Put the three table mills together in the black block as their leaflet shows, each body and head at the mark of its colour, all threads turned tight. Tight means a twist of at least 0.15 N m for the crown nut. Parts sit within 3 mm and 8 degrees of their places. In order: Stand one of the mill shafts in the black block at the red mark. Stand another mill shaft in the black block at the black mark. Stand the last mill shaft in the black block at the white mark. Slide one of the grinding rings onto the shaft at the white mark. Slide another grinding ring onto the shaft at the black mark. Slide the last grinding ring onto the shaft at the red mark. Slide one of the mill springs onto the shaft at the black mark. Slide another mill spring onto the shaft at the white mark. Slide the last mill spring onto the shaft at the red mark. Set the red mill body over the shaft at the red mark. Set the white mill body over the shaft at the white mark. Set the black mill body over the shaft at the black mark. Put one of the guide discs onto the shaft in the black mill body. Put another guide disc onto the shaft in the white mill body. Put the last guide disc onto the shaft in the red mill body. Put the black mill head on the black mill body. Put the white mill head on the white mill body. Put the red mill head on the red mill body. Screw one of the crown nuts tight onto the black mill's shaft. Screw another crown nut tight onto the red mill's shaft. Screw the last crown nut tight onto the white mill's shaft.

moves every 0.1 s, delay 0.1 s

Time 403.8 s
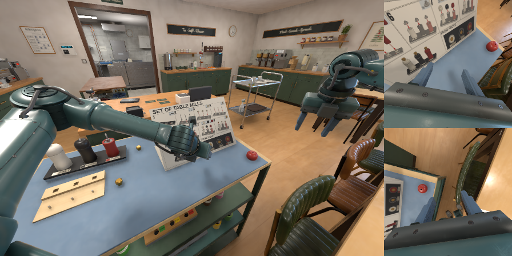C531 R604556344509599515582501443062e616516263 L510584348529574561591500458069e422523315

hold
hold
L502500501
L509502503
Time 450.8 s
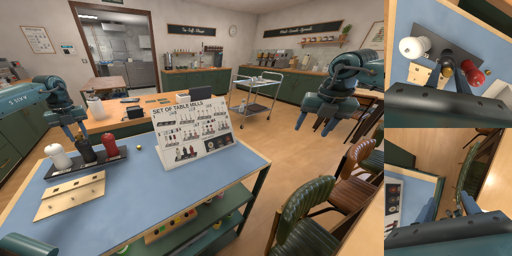C531 R604556343509599515582501443062e616516263 L383575359500600500572500570034e381529284

L500500500499445500500
L500499500500457500500
L500500500500478500500
hold
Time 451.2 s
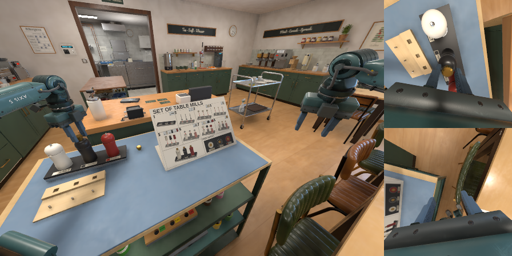C531 R604556343509599515582501443062e616516263 L383575359500600500505500600034e381528284

hold
L500500500500501500466
hold
hold
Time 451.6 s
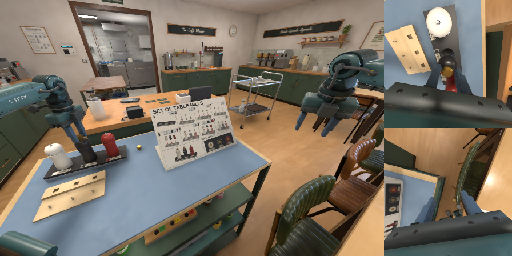C531 R604556343509599515582501443062e616516263 L383575359500600500499500600032e381528284

hold
hold
hold
L500500500500511500500
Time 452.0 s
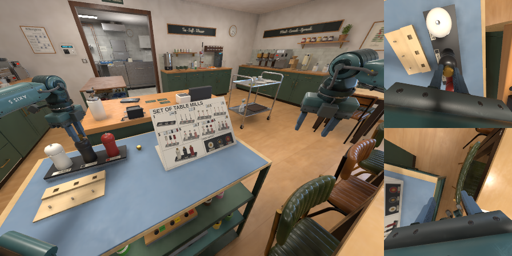C531 R604556343509599515582501443062e616516263 L383575359500600500500500600024e381528284

L500500500500532500500
L500500500500547500500
L500500500501552500500
L500500500501552501500
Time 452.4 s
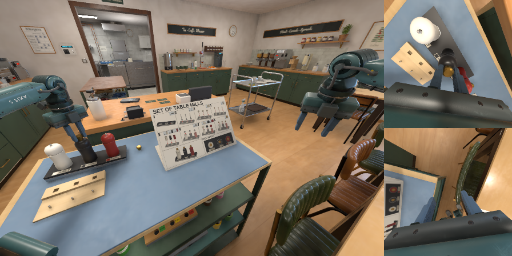C531 R604556343509599515582501443062e616516263 L383575358500600499547500588024e381528284

L500500501501552501500
L500500501501553500500
L500500500501553500500e500497500
L500500500501552500500
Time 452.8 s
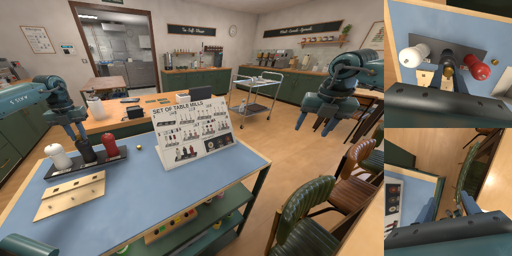C531 R604556343509599515582501443062e616516263 L383575358500600499595500531024e381529284

L500500501501553500500
L500500501501553500500
L500500500501553500500
L500499500501552500500
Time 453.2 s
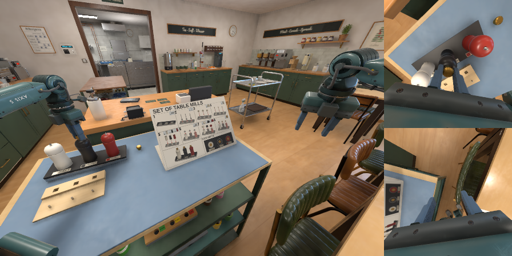C531 R604556343509599515582501443062e616516263 L383575359500600499590500455024e381529284

L500499500501552500500
L500499501501552501500e500498500
L500499501502553501500
L500499501502553500500
